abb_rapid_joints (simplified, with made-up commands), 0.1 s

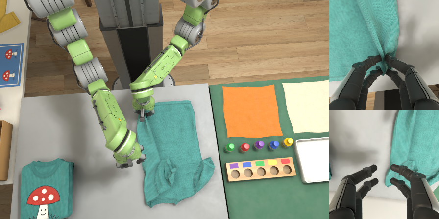R joints -21 -1 42 73 125 139 46, 502 -40 161, 9 0 -100, -20 98 -1, 29, tips 18 -23 147, 18 22 146, -18 22 147, -18 -22 147. L joints -43 -41 48 87 38 -114 160, 269 21 41, 0 -2 -100, -18 -98 2, 0, tips 18 6 148, 18 -9 148, -18 -7 148, -18 8 148. Torso joints 800. Base. Camera 651 72 1179, -32 3 -95, 10 100 0
T_ROB_R: MoveAbsJ [-21.4,-1.3,41.9,72.8,125.0,139.1,45.8], v10, fine, tool0;
T_ROB_R: g_MoveTo 29.1;
T_ROB_R: Set_thumb [18.4,-22.7,146.5];
T_ROB_R: Set_index [18.4,22.5,146.3];
T_ROB_R: Set_middle [-18.4,22.2,146.8];
T_ROB_R: Set_ring [-18.4,-22.3,146.7];
T_ROB_L: MoveAbsJ [-42.5,-41.2,48.3,86.8,38.1,-113.6,159.6], v10, fine, tool0;
T_ROB_L: g_MoveTo 0.0;
T_ROB_L: Set_thumb [18.5,6.1,147.9];
T_ROB_L: Set_index [18.4,-9.3,148.3];
T_ROB_L: Set_middle [-18.4,-7.5,148.4];
T_ROB_L: Set_ring [-18.4,7.9,148.5];
Set_torso [800.0];
Set_base [0.0,0.0,0.0];

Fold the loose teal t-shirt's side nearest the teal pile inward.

T_ROB_R: MoveAbsJ [-20.8,-1.6,42.0,72.9,125.1,139.0,45.3], v30, fine, tool0;
T_ROB_R: g_MoveTo 29.3;
T_ROB_R: Set_index [18.4,22.5,146.2];
T_ROB_R: Set_middle [-18.4,22.3,146.7];
T_ROB_R: Set_ring [-18.4,-22.4,146.6];
T_ROB_L: MoveAbsJ [-42.6,-42.4,49.9,88.5,40.6,-114.3,158.8], v100, fine, tool0;
T_ROB_L: Set_thumb [18.4,-27.8,124.0];
T_ROB_L: Set_index [18.4,38.3,110.9];
T_ROB_L: Set_middle [-18.4,40.5,110.4];
T_ROB_L: Set_ring [-18.4,-40.1,110.5];
Set_base [0.1,0.0,0.0];
